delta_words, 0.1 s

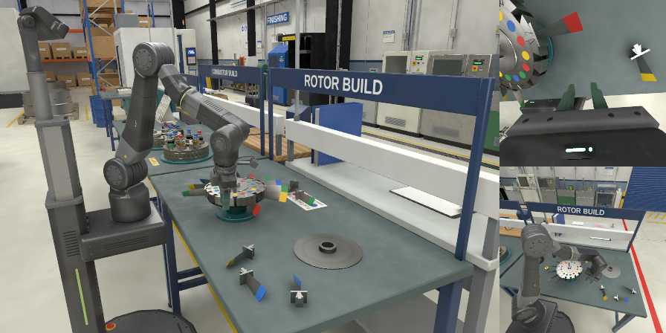R -93 453 1084, -8 97 24, 26 25 -93, 30. Base. Camera 593, -1 29 96, 100 3 0

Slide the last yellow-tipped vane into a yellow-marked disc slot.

R right 31 down 22 near 53 ccw 12 B500500500
